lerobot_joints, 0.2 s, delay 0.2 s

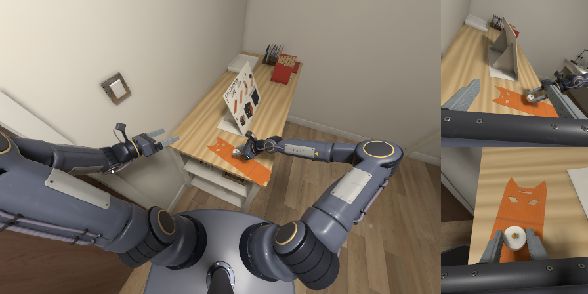R joints 37 63 47 106 124 -19 -34, 499 -42 59, 24 66 -71, 94 -34 0, 37. L joints 33 7 -10 131 82 64 52, 414 257 273, 74 -63 -24, -53 -77 35, 110. Torso joints 516. Base. Camera 45 7 739, 57 5 -82, 9 -100 0
{"right_j1.pos": 36.9, "right_j2.pos": 63.3, "right_j3.pos": 47.2, "right_j4.pos": 106.2, "right_j5.pos": 123.6, "right_j6.pos": -18.8, "right_j7.pos": -33.9, "right_grip.pos": 34, "left_j1.pos": 33.3, "left_j2.pos": 7.4, "left_j3.pos": -9.6, "left_j4.pos": 130.5, "left_j5.pos": 81.6, "left_j6.pos": 63.5, "left_j7.pos": 51.7, "left_grip.pos": 100, "t1.pos": 516.0, "forward.pos": 0.0, "left.pos": 0.0, "turn_left.pos": 0.0}

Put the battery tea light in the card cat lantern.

{"right_j1.pos": 35.2, "right_j2.pos": 66.6, "right_j3.pos": 43.4, "right_j4.pos": 104.6, "right_j5.pos": 120.9, "right_j6.pos": -15.5, "right_j7.pos": -33.3, "right_grip.pos": 30, "left_j1.pos": 33.3, "left_j2.pos": 7.3, "left_j3.pos": -9.6, "left_j4.pos": 130.5, "left_j5.pos": 81.6, "left_j6.pos": 63.5, "left_j7.pos": 51.7, "left_grip.pos": 100, "t1.pos": 516.0, "forward.pos": 0.0, "left.pos": 0.0, "turn_left.pos": 0.0}
